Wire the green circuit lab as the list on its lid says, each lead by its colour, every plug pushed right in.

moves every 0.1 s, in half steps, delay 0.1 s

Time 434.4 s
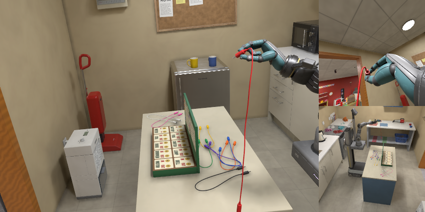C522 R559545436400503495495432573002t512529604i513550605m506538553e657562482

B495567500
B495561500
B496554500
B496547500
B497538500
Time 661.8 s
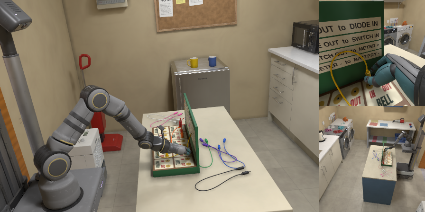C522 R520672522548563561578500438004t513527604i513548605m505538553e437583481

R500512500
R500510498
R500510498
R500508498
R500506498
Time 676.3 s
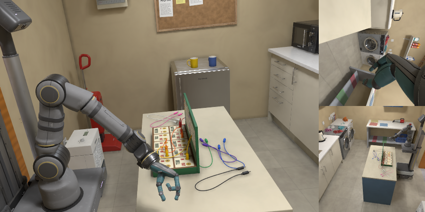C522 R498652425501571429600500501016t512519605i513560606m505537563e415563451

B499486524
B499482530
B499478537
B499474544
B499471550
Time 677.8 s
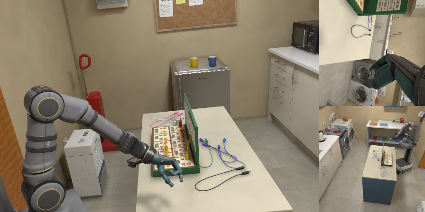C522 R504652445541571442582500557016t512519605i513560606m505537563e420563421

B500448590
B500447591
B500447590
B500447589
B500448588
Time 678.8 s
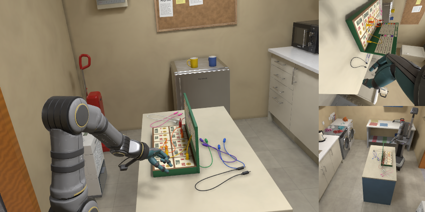C522 R497652466567571477533500594016t512519605i513560606m505537563e443563398

B499459570
B499462565
B499465559
B499468553
B499472548
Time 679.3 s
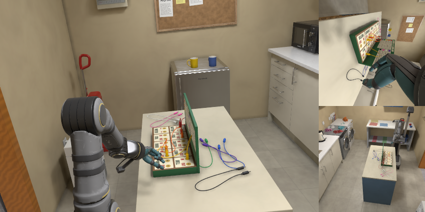C522 R491652472570571493510500599016t512519605i513560606m505537563e455563393

B499476542
B499480535
B499483528
B499487521
B499492514
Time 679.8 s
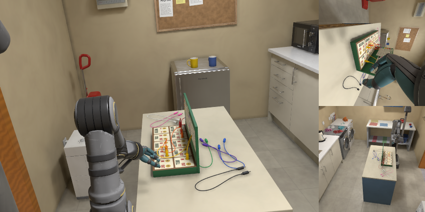C522 R488652475571571502497500600016t512519605i513560606m505537563e462563392

B500496507
B500497502
B500492500
B500484500
B500475500
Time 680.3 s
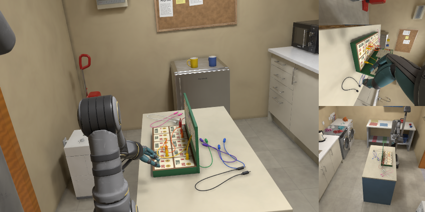C522 R488652476571571503495500600016t512519605i513560606m505537563e465563392

B500467500
B500460500
B500454500
B500448499
B500442499
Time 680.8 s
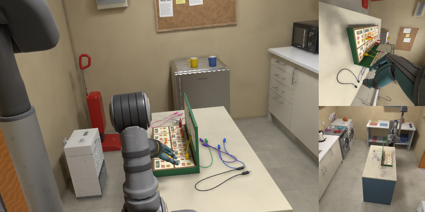C522 R508652477571571503495500600016t512519605i513560606m505537563e482563393

B500436499
B500432500
B500429500
B500427500
B500425499
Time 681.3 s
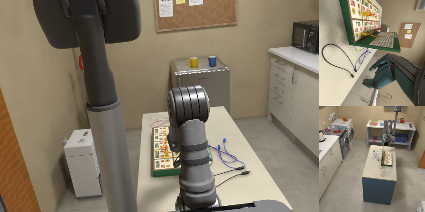C522 R542652479571571503495500600016t512519605i513560606m505537563e515563395

B500424499
B500423499
B500424500
B500426500
B500430500
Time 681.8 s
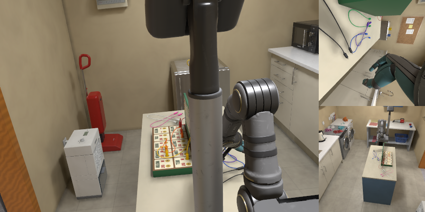C522 R581652482571571503496500600016t512519605i513560606m505537563e554563398

B500433499
B500437499
B500442499
B500448500
B500454500
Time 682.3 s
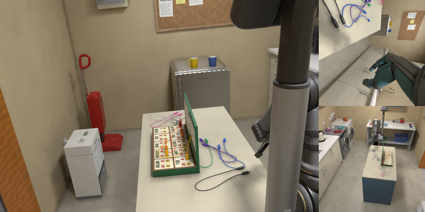C522 R614652484571571503496500600016t512519605i513560606m505537563e587563400

B500460500
B500468500
B500476500
B500484500
B500492500
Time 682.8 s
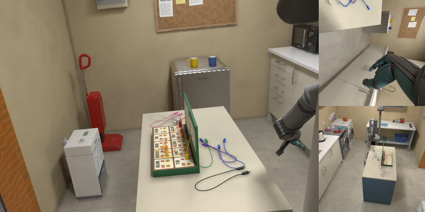C522 R630652485571571503496500600016t512519605i513560606m505537563e606563401

B500496502
B500496507
B501492514
B501488522
B502483529
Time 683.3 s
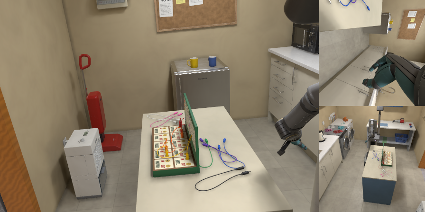C522 R631652486571571505493500600016t512519605i513560606m505537563e609563401

B502480536
B503476543
B503473550
B503469555
B504466561
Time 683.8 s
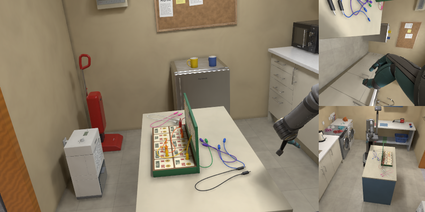C522 R625652490569571515479500598016t512519605i513560606m505537563e616563403

B505463566
B506460571
B506458575
B506456579
B506454582
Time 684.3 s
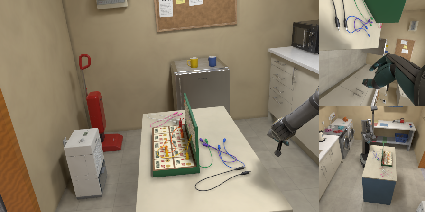C522 R615652495563571532455500589016t512519605i513560606m505537563e626563408

B507452585
B507451587
B508450589
B508450590
B508450590
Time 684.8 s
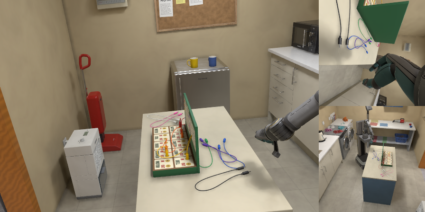C522 R601652497551571549430500572016t512519605i513560606m505537563e638563417

B507450590
B507450589
B507451588
B508453585
B507454583
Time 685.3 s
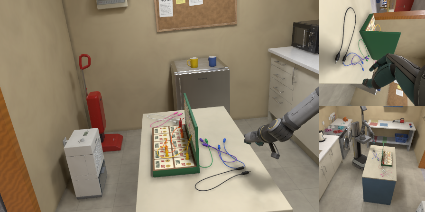C522 R586652495533571563411500546016t512519605i513560606m505537563e646563431

B507455580
B506457576
B506460571
B505463567
B504466562
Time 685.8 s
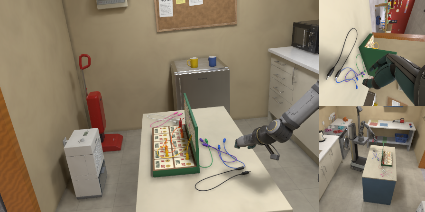C522 R575652489515571569402500521016t512519605i513560606m505537563e650563444

B503469556
B503472550
B503475544
B503479537
B502483530
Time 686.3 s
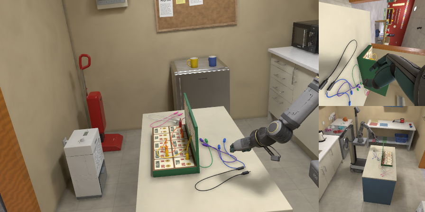C522 R568652484502571571400500502016t512519605i513560606m505537563e650563454

B501487524
B500491517
B500495509
hold
hold
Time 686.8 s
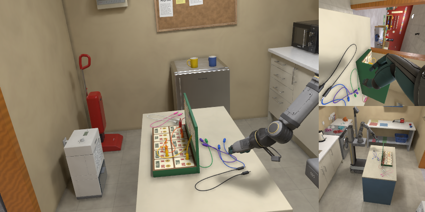C522 R566652482497571571400500496016t512519605i513560606m505537563e650563458

hold
R497504518
R493510539
R485520577
R479530612
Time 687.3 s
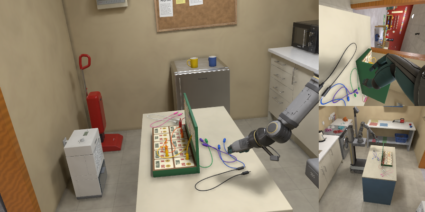C522 R566653484497571571400500496016t512519605i513560606m505537563e649563458

R474538640
R473544658500502500500
R472546664
R474546666
R474546666500502500500
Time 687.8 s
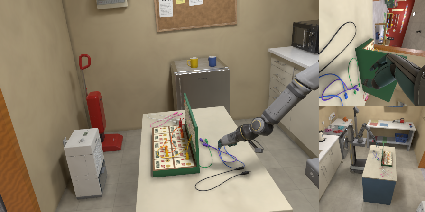C522 R561659508498571571400500497016t512519605i513560606m505537563e639567463

R474546666
R471546668e452560603
R471546668e463568611
R469546667e472576615
R472544666500502502500e480586614
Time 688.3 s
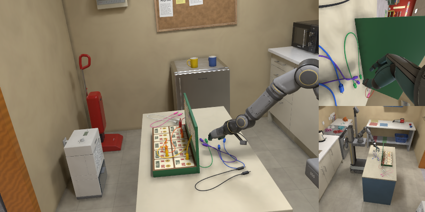C522 R555669544499571571400501498017t512519605i513560606m505537563e628577479

R470542661
R472540653
R479532622
R485522587
R491512551
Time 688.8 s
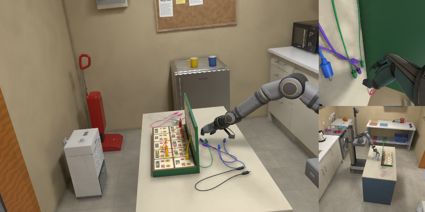C522 R551677572500571570400501499017t512519605i513560606m505537563e624594499

R493506527
R496502513
hold
hold
hold
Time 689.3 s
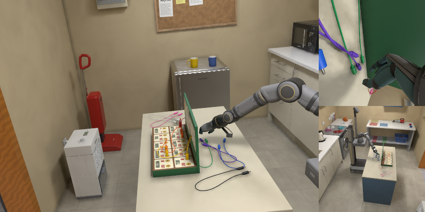C522 R550679578499571571400500499017t512519605i513560606m505537563e625600504

hold
hold
hold
R498498498
hold
hold
R498500498
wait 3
R509532495500492498500
R515560493500486498500
R517572493500486500500
R511560496
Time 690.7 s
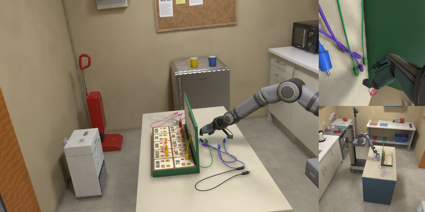C522 R550682577498571571400501496017t512519605i513560606m505537563e626601506

R504538499
R500520498
hold
hold
hold
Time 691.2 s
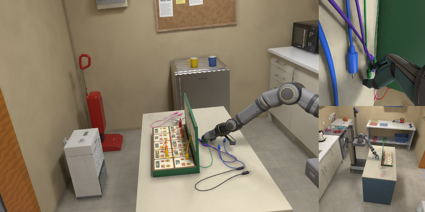C522 R552690576494571571400500492016t512519605i512559606m505536563e629606510

R496500499t501502500i501498500
R494498499t501506500i501494500
R492500499i500493500
Rt500505500i500493500
R494502499t500504500i500493500
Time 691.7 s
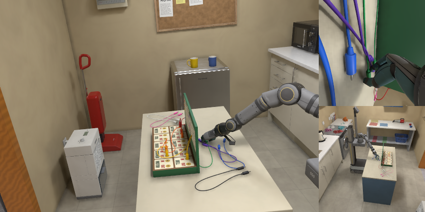C522 R551690576494571571400500492010t513524605i513555606m505536563e628606510

Rt500505500i501493500
Rt500505500i501492499
Rt500505500i501491499
Rt500503499i501493498m500500499
R500502500t501509497i502487496m500500498
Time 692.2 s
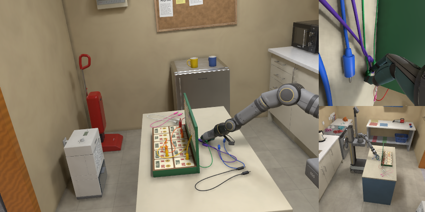C522 R550690576494571571400500492003t512527605i513549607m505536563e628607509

Rt502516494i503482492m500500497
Rt503519493
Rm500500497
hold
Rt502516494m500500497
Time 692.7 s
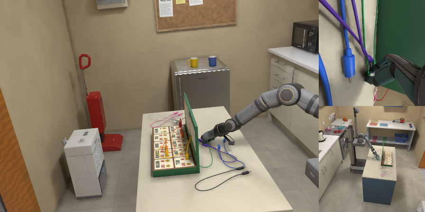C522 R550690576494571571400500492002t513528604i513547606m505537559e628607509

hold
R500498500
R500484500502498500500t502516494i503483493m500500497
R500462500504498501500
R502422500507500505500t502511497i502488496
R506384501511504508500t501507498i501492497m500500498
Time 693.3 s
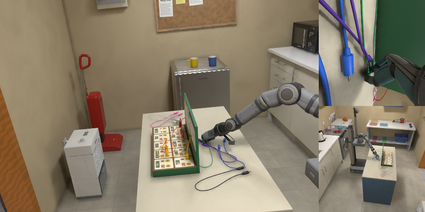C522 R550688576494570571400500491002t513528604i513548606m505537555e628605509

R510354504516510513500m500501498
R513338504519512518500t501508498e525404449
R515332505521516522500e530408446
R519330507520518526500e532416445
R519328507522520528500e529424440
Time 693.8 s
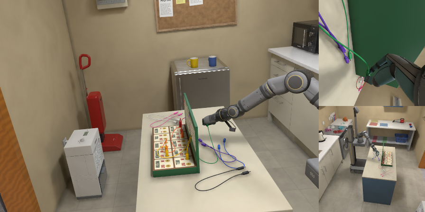C522 R552662577492562578400492496003t513527604i513548606m505538553e632589502

R519330505521522532500
R519330505523524534500
R519330505522524538500
R517328507521526540500
R517330507521526542500
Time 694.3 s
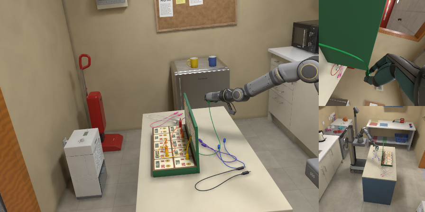C522 R555629578492548587405471508003t513527605i513548606m505538553e637576490

R517330507523526545500t501510497
R517330505524526547500t502512497i502490497
R517330505524528547500t501510497i501492497e512486480
R517330507526528547500t501509498i501492498
R517330507526528547500
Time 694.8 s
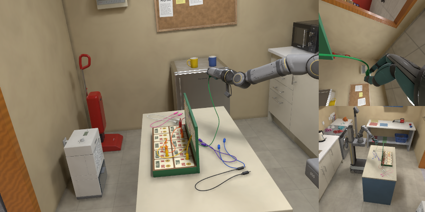C522 R559595580495533594420442516003t513528604i513548606m505538553e640570482

R515330507528526547500t501509497i501491497
R514332498530524548500t502510497i502489496
R513336486529520546500t502512496i502487495
R506354452523512543500t502514495i502486495
R500376415515504541500t502516494i503485494
